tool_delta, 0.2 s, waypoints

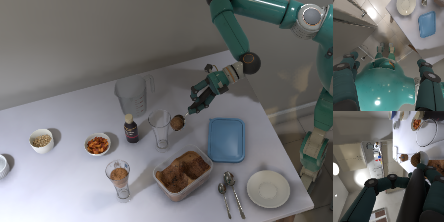R -16 1352 1080, -88 27 -38, 26 96 8, 17, tips 0 27 109, 12 68 143, -12 54 146. L 486 1213 1090, 1 100 1, -88 0 47, 126, tips 0 75 145, 12 -74 147, -12 -74 147. Camera 2443, -5 79 61, 100 6 0

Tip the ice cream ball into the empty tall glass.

R536492509503506501485t500507482i500481503m500494501 L500500500
